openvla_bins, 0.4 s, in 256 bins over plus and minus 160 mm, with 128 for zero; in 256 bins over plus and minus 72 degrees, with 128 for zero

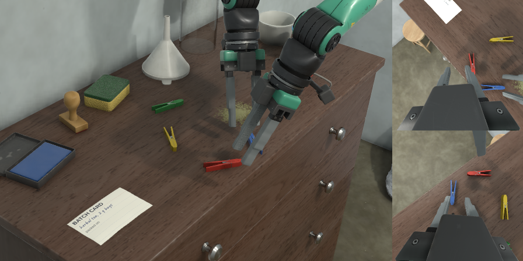R 95 -20 1252, 4 99 14, -98 6 -18, 36. L 84 36 1118, -45 80 39, -28 -54 79, 36. Base. Camera 1490, 5 -83 -55

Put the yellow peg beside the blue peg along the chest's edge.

59 128 111 130 126 127 115 128 128 128 128 128 128 115 128 128 128
